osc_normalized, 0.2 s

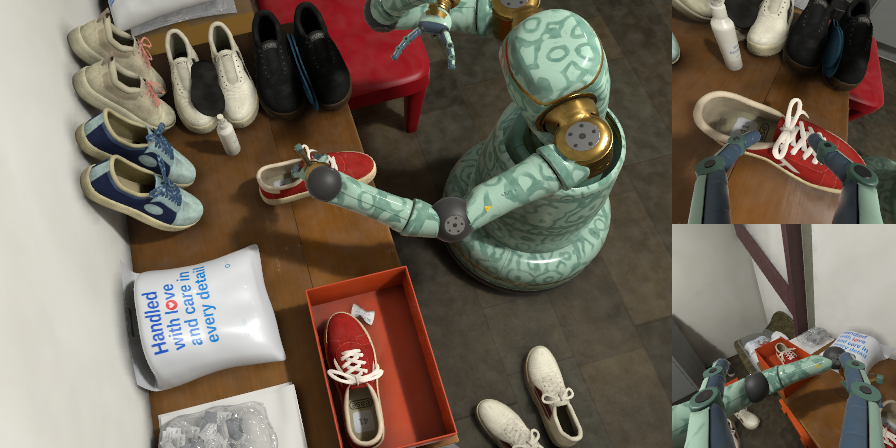R 382 1 431, 54 83 -14, 82 -56 -10, 83, tips 0 -50 96, 0 49 97. L 609 -32 138, 10 -71 -69, -96 -25 12, 37, tips 0 24 96, 0 -24 97. Camera 655 619 1250, -6 -41 -91, -97 25 -5

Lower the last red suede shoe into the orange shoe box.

[0.000, 0.000, 0.000, 0.000, 0.000, 0.000, -1.00, 0.000, 0.000, 0.000, 0.000, 0.000, 0.000, 0.002, -0.039, -0.088, 0.000, 0.000, 0.000, 0.11, 0.000, 0.000, 0.000, 0.000, 0.000, 0.000]
